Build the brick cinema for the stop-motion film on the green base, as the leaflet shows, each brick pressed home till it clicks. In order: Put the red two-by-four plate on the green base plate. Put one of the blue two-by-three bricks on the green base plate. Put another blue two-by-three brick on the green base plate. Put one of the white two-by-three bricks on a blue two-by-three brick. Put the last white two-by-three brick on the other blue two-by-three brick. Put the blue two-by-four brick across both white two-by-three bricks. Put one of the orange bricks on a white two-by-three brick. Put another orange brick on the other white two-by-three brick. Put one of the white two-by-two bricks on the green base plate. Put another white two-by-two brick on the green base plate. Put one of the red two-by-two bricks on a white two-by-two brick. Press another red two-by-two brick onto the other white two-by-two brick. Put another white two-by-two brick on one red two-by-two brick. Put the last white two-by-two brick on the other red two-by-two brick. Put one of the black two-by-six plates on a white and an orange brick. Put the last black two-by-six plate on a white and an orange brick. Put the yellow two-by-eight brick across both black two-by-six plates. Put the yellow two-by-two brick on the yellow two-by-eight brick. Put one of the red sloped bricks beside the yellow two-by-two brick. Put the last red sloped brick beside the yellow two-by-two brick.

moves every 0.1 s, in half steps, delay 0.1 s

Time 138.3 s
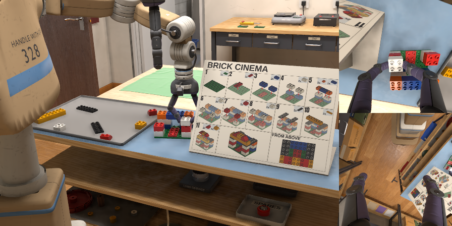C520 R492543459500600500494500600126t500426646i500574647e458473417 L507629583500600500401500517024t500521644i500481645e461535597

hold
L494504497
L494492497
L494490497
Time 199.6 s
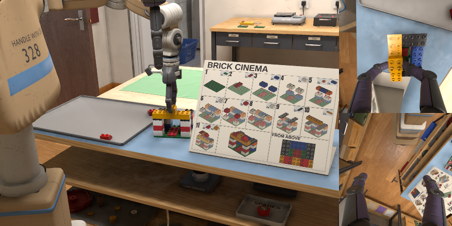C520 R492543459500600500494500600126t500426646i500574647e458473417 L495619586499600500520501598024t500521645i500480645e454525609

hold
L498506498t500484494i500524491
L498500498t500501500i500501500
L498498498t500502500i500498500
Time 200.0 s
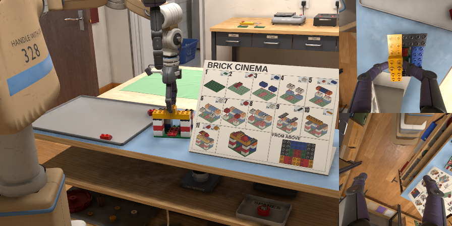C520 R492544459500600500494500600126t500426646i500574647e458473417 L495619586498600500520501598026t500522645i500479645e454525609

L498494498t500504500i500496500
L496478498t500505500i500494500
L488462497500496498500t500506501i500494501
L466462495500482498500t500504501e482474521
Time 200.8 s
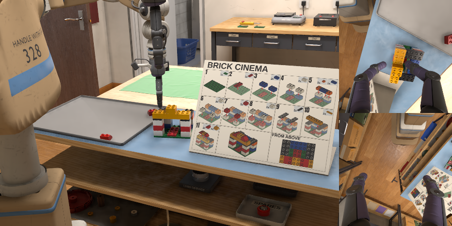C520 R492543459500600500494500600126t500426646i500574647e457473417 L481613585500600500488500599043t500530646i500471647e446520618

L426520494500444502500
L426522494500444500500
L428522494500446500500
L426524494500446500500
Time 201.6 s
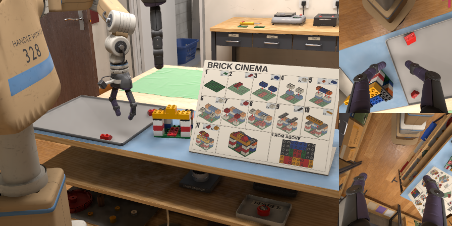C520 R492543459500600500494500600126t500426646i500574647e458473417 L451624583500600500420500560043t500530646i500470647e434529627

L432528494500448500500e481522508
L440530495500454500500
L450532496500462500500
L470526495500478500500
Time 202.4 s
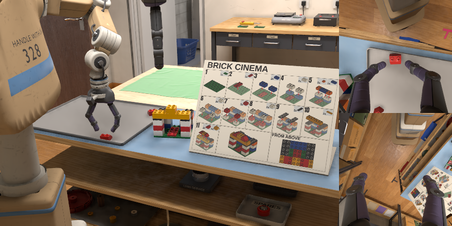C520 R492543459500600500494500600126t500426646i500574647e458473417 L437634582500600500403500526044t500530646i500470647e430536628

hold
L498506498
L500516498t500495500i500505500
L498526500
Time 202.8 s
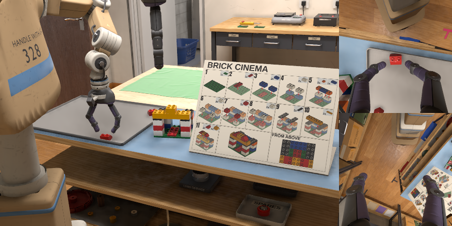C520 R492543459500600500494500600126t500426646i500574647e458473417 L437636582500600500403500526042t500529646i500471647e430537628

L498528498t500495500i500505500
L498520498t500495500i500505500
L498508498t500495500i500505500
Lt500495500i500505500
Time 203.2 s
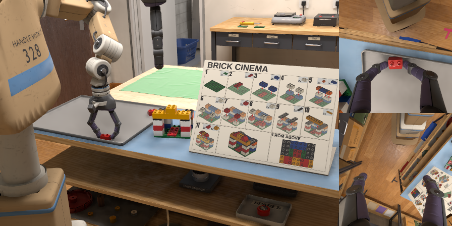C520 R492543459500600500494500600126t500426646i500574647e458473417 L437640582500600500403500526030t500523646i500477647e430540627

L498494498t500499500i500501500
L500482498t500488496i500518494
L506466499500504500500t500477489i500535483
L526452498500518500500t500469484i500544474
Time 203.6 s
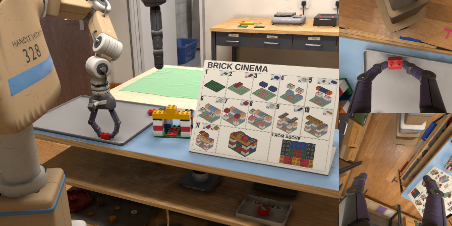C520 R492543459500600500494500600126t500426646i500574647e458473417 L438637583500600500404500527026t500521646i500479646e430538628

L546444498500532500500
L562448499500542500500t500470485i500544474
L572456500500548500500e534462483
L578460501502550500500e538468479
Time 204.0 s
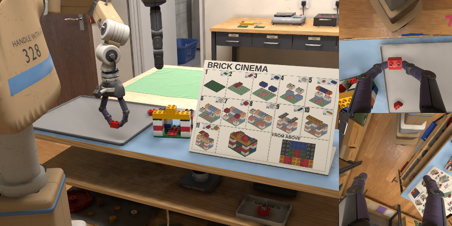C520 R492543459500600500494500600126t500426646i500574647e458473417 L451627583500600499415501553025t500520645i500479646e434531626

L578460501502552500500e536472479
L576462501500550500500e532476479
L576462501500550500500e536474475
L576462501502550500500
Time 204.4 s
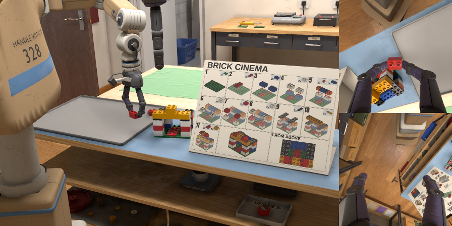C520 R492543459500600500494500600126t500426646i500574647e457473417 L468619583500600499442500581025t500520645i500479646e441525622

L576462499502550498500
L576462499500550498500
L576462501500550500500
L576462501502550500500
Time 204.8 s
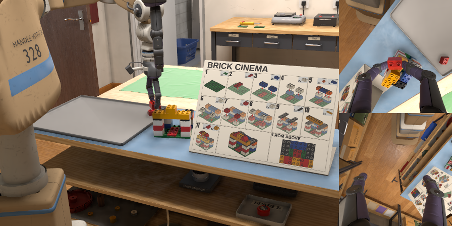C520 R492543459500600500494500600126t500426646i500574647e457473417 L483612584500600499471500596025t500520645i500479646e446521618

L574466500502548498500
L568482500500546498500
L556504499500540498500
L534532499502532498500
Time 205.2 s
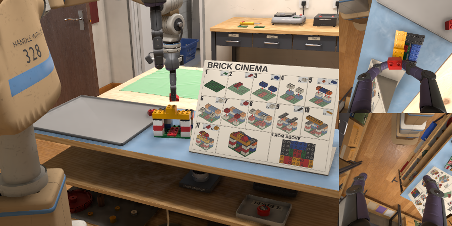C520 R492543459500600500494500600126t500426646i500574647e457473417 L500609584499600499508501600025t500520645i500479646e456517606

L516546499502526498500
L504540500500516498500e511520485
L498524498500504498500e507512491
L496510500e504508494
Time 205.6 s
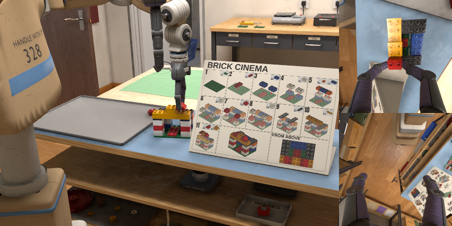C520 R492543459500600500494500600126t500426646i500574647e457473417 L503617584500600500521500598025t500520645i500479646e458521603

L496502498e504502494
Le504504496
hold
L496498500
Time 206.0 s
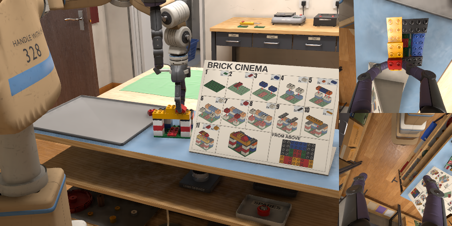C520 R492543459500600500494500600126t500426646i500574647e458473417 L503618584500600500520500598025t500520645i500479646e458522603

hold
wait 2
L496498502498500500500
L494500505496500502500
L492500501
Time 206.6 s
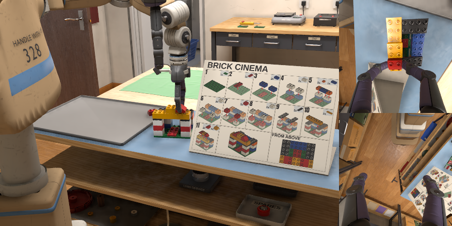C520 R492543459500600500494500600126t500426646i500574647e458473417 L502618585500600499520501598025t500520645i500479646e458522604

L494498496
L496498498
L498498502
L498500502
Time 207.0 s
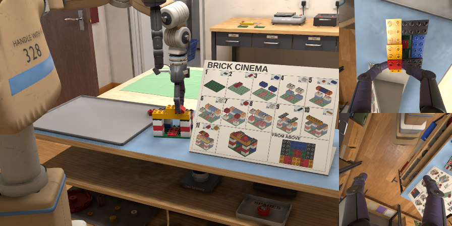C520 R492543459500600500494500600126t500426646i500574647e458473417 L502618585499600498520502598025t500520645i500479646e458523604

L498502498
L498512496
L496522496
L496518498
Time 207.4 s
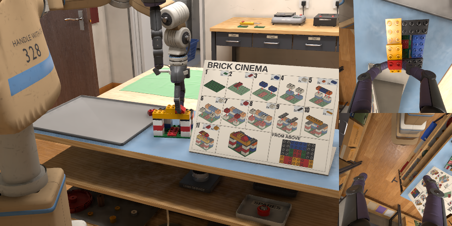C520 R492543459500600500494500600126t500426646i500574647e458473417 L502620585499600498520502598024t500520645i500479646e458524604

hold
hold
L496506498t500477490i500535484
L496500498t500492497i500513496
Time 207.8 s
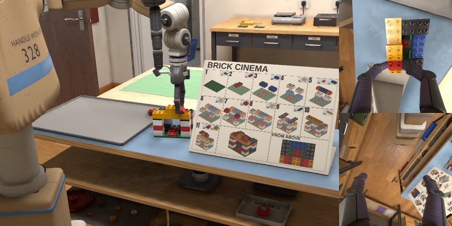C520 R492543459500600500494500600126t500426646i500574647e458473417 L502620585500600498520502598024t500520645i500479646e458524604

L498498498t500501500i500499500
L498494498t500503500i500497500
L496476498t500505500i500496500
L494458503500502500500t500507500i500494500
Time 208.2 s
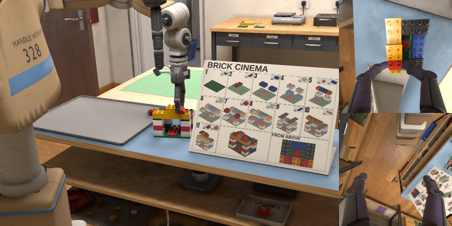C520 R492543459500600500494500600126t500426646i500574647e458473417 L502619585499600498520502598030t500523645i500476646e458522604

L484452521500514500500t500506501
L477456538500526500500t500505501
L467476553500534500500
L462496565500536500500e471486532
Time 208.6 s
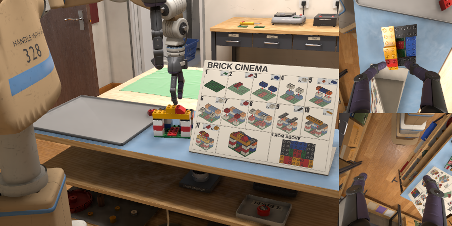C520 R492543459500600500494500600126t500426646i500574647e457473417 L499610591500600498533502594042t500530646i500471646e452517611

L462512567502538500500
L464520567502538500500
L462526567502538500500e469522531
L462526563500536500500e467524533
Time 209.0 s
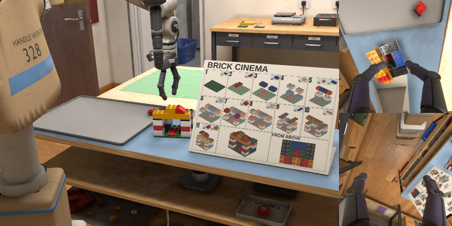C520 R492543459500600500494500600126t500426646i500574647e458473417 L491614606499600499558502582043t500530646i500470646e445518619

L462528565500538500500e469522529
L464526565502538498500e470524526
L462528565502538498500
L462528563502538498500
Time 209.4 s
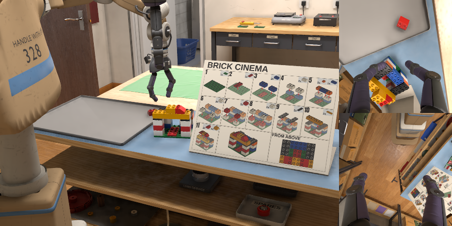C520 R492543459500600500494500600126t500426646i500574647e458473417 L484620620499600499578501562044t500530646i500470646e437522625

L464530563502538498500e477522516
L467530559500536498500e481522512
L469532554500532500500e489530507
L476532542502526500500
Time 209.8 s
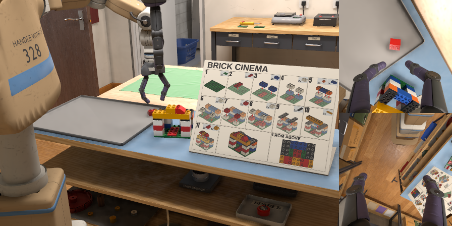C520 R492543459500600500494500600126t500426646i500574647e457473417 L477628634500600499592501539044t500530646i500470646e432527628

L484526523502516498500
L494516503
L496508498
L498500498
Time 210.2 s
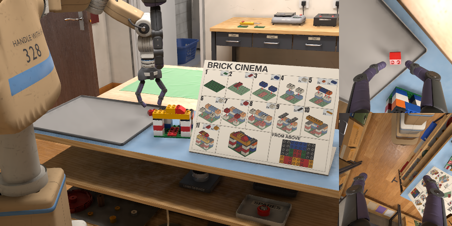C520 R492543459500600500494500600126t500426646i500574647e458473417 L475634639500600500595500530044t500530646i500470646e432530628

hold
hold
hold
hold
L496506496
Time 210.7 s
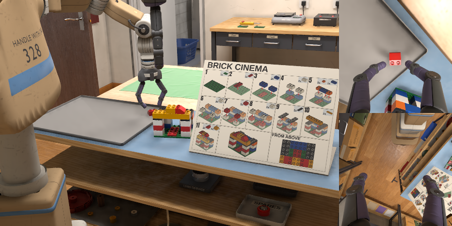C520 R492543459500600500494500600126t500426646i500574647e458473417 L475634639500600500595500530044t500530646i500470646e432530628

L496516496t500495500i500504500
L498524498
L498526498t500495500i500504500
L498518498t500495500i500504500
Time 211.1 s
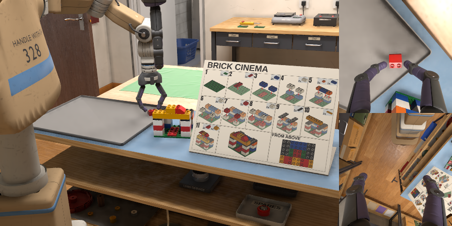C520 R492543459500600500494500600126t500426646i500574647e458473417 L475639639500600500595500530035t500526646i500474646e433533627

L498506498t500495500i500504500
Lt500495500i500504500
Lt500495500i500501500
L496482496t500489496i500516495
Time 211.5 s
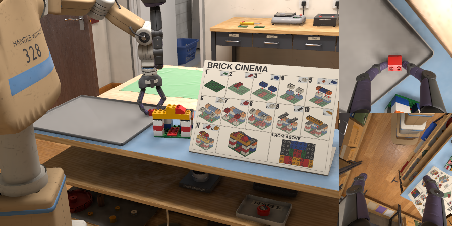C520 R492543459500600500494500600126t500426646i500574647e457473417 L475640639500600500595500530029t500521646i500476647e434534626

L499464492500498500500t500478490i500533485
L502450478500488500500t500471484i500545474
L505442462500474500500
L508446449500464500500t500471485i500545474
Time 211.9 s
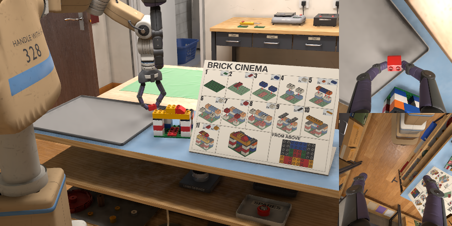C520 R492543459500600500494500600126t500426646i500574647e457473417 L476631635501600500592499539025t500518645i500477646e431529629

L511454441500460502500
L514460435498460502500
L514466431498460500500
L512470429500458500500
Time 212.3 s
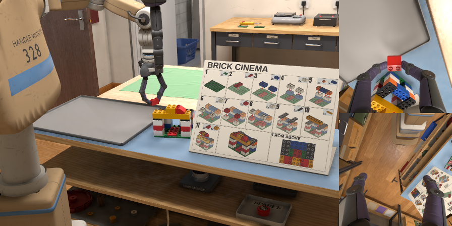C520 R492543459500600500494500600126t500426646i500574647e458473417 L479623621501600500577499564025t500518645i500477646e432526628

L512472431500460502500
L514472431498460502500
L514474429498458500500
L514474429500458500500e538490475
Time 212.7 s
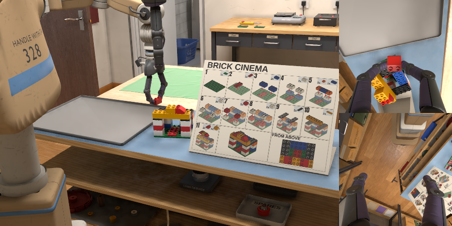C520 R492543459500600500494500600126t500426646i500574647e458473417 L482618607500600500554500584025t500518645i500477646e437525625

L512476429500460500500e542488474
L512478429500460500500e541486469
Re503502506 L512482431498462500500e543482464
L511494447498472500500e535480467
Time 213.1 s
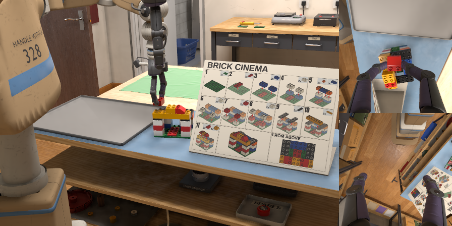C520 R492543459500600500494500600126t500426646i500574647e457473417 L485614592501600500527500596025t500518645i500477646e445522619

L505508466500484502500e528496474
L501514484
L499514494
L498508498498500498500
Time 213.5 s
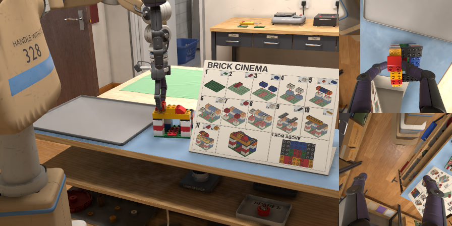C520 R492543459500600500494500600126t500426646i500574647e458473417 L486617588499600500520500598025t500518645i500477646e448522616

L498504498
hold
hold
L496496498
hold
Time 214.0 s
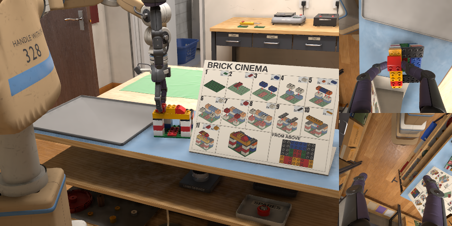C520 R492543459500600500494500600126t500426646i500574647e458473417 L486618588500600500520500598025t500518645i500477646e448523616

L498496500
L502498502
L506498503498498500500
L502498498
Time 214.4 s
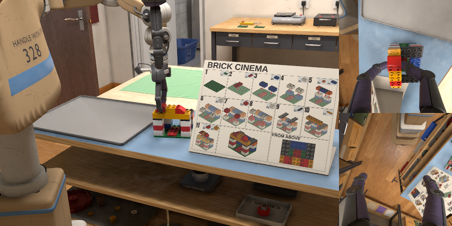C520 R492543459500600500494500600126t500426646i500574647e458473417 L487618589500600499520501598025t500518645i500477646e448523616

L499498494
L498498498
L500498502
L498500502
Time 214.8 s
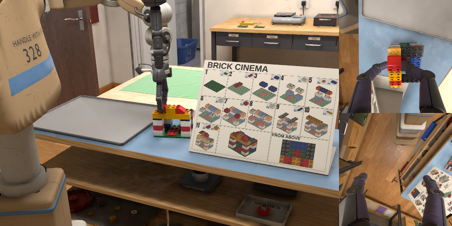C520 R492543459500600500494500600126t500426646i500574647e458473417 L487618589500600498520502598025t500518645i500477646e448523616

L496502498
L496512496
L496520496
L494518497
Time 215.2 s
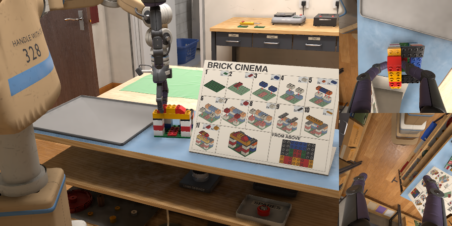C520 R492543459500600500494500600126t500426646i500574647e458473417 L488620589501600499519501598024t500518645i500478645e448524616

Lt500471485i500543476
hold
hold
L496506498t500478490i500534484
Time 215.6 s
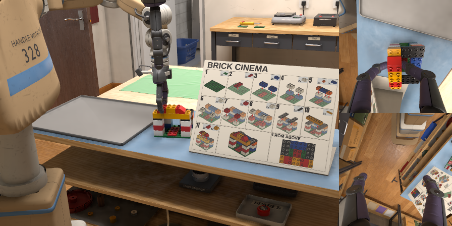C520 R492543459500600500494500600126t500426646i500574647e458473417 L488620589501600499520501598024t500518645i500478645e448524616

L496500498t500492498i500513497
L496498498t500501500i500499500
L496494498t500503500i500497500
L496478498t500505500i500496500
L494458497t500508500i500495500
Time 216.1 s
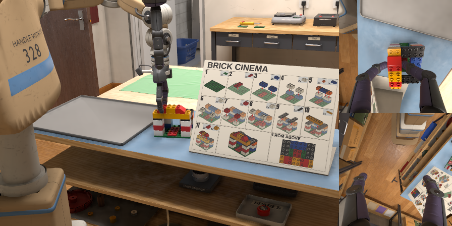C520 R492543459500600500494500600126t500426646i500574647e458473417 L487619589500600499520501598031t500522645i500475646e448523616

L485444493i500495501
L469442489t500508501i500495501e485464513
L443446483t500511501i500491501e474454520
L420458477i500492500e468460523
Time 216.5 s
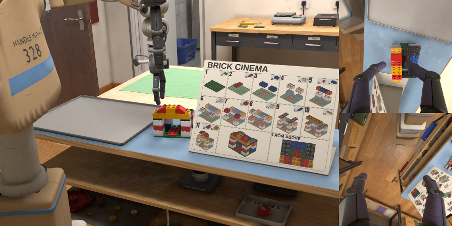C520 R492543459500600500494500600126t500426646i500574647e458473417 L483608587501600499520501598045t500531646i500469647e443515620

L410472474e470482522
L412480474e472490522
L431486480
L451490486
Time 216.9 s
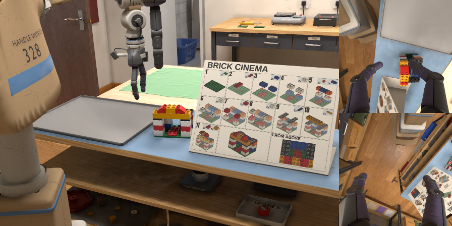C520 R492543459500600500494500600126t500426646i500574647e458473417 L465602583501600499520501598060t500538646i500462647e437512624

L473494492
hold
hold
L498498496
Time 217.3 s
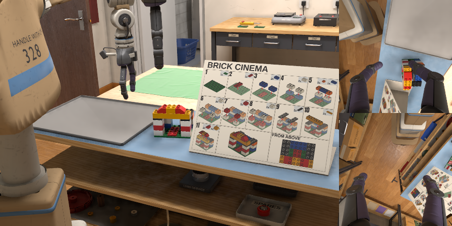C520 R492543459500600500494500600126t500426646i500574647e458473417 L461602582500600499519501598060t500538646i500462647e436512625

hold
hold
hold
hold
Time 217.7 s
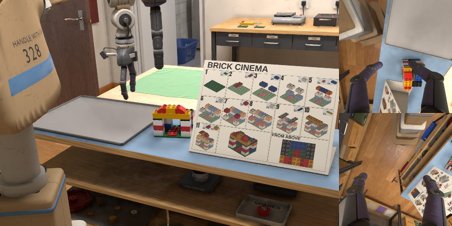C520 R492543459500600500494500600126t500426646i500574647e458473417 L461602581500600499520501598060t500538646i500462647e436512625

hold
hold
hold
hold
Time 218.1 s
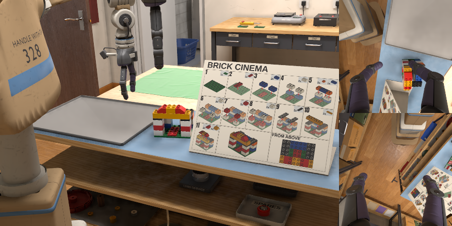C520 R492543459500600500494500600126t500426646i500574647e458473417 L461602581500600499520501598060t500538646i500462647e436512625

hold
hold
hold
hold
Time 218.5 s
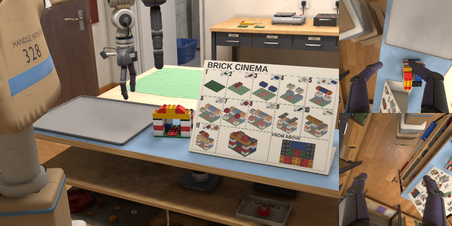C520 R492543459500600500494500600126t500426646i500574647e458473417 L461602581500600499520501598060t500538646i500462647e436512625

done
